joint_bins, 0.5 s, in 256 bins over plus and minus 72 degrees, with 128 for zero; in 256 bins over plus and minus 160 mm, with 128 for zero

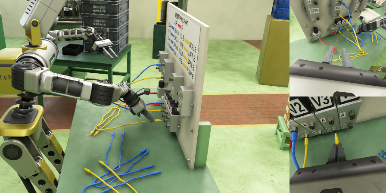R joints 83 18 -106 92 -142 67 91, 562 -33 79, 67 1 -74, 2 -100 0, 4. L joints 100 110 -93 122 -52 49 -45, 379 340 280, 61 -61 -51, -71 -71 0, 26. Torso joints 412. Base. Camera 383 -1331 758, 10 91 -39, 99 -9 3

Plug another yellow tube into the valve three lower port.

128 126 129 120 130 124 123 0 128 128 128 128 128 128 128 61 128 128 128 128
